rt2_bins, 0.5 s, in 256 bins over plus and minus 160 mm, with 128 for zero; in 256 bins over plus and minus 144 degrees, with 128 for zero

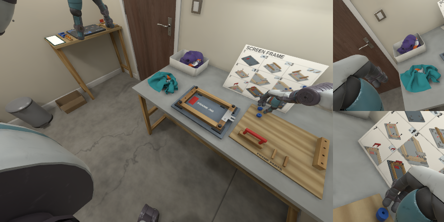R 891 -289 47, 0 0 -100, 94 35 0, 38, tips 22 29 153, 34 87 154, 9 87 155. L 541 517 446, 0 0 -100, -100 0 0, 119, tips 21 13 152, 30 -130 154, 6 -130 154. Base. Camera 198 35 601, 55 29 -78, 46 -89 0

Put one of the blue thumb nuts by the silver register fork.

0 120 122 126 128 128 128 173 128 128 128 127 128 129 128 128 128 128 128 128 128 128 128 0 128 128 128 128 128 128 128 128 128 128 128 128
